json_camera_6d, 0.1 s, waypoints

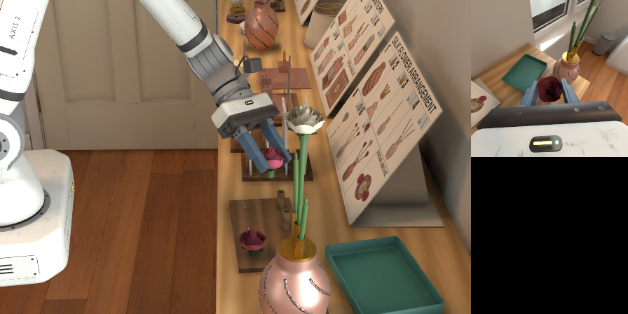R 65 6 1237, 50 83 -26, -72 23 -65, 45. Base. Camera 1613, 0 -87 -50
{"arm": {"position": [0.065, 0.006, 1.237], "rotation": [0.478, -0.509, -0.716, -0.724, 0.233, -0.649], "gripper": 0.045}, "base": [0.000, 0.000, 0.000]}

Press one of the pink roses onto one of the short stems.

{"arm": {"position": [0.085, -0.047, 1.148], "rotation": [0.494, -0.601, -0.628, -0.695, 0.162, -0.701], "gripper": 0.033}, "base": [0.000, 0.000, 0.000]}
